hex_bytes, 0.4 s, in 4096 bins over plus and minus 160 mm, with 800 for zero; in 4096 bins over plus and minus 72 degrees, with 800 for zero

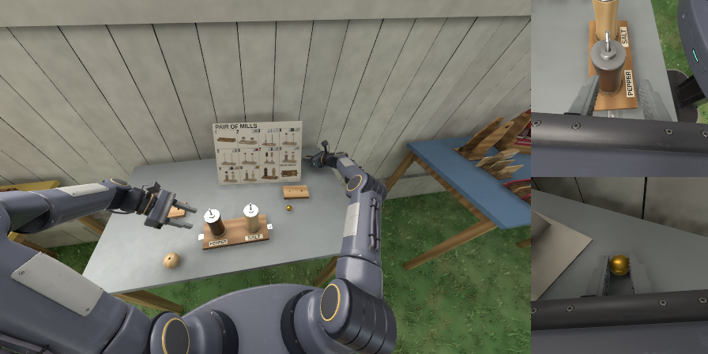R 238 679 782, -55 50 67, 78 0 63, 23. L -255 538 309, 77 63 2, 3 0 -100, 50. Base. Camera 697, 0 73 68, 100 0 0

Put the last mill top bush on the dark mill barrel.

800800800800800800FFF450A5E7017F87AC7FB4DF800800800
